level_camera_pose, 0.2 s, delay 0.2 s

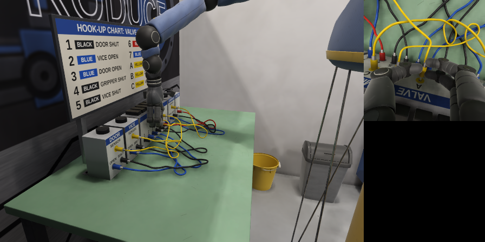R -104 343 920, 5 100 8, -14 9 -99, 3, tips 0 -15 159, 15 11 160, -15 10 161. Base. Camera 1287, 0 33 94, 100 0 0
R474586480505600508486509401003t500500500i500500500m500500500 B500500500

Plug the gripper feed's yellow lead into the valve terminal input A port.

R472586481504600508486509401000t500516490i500488493m500485491
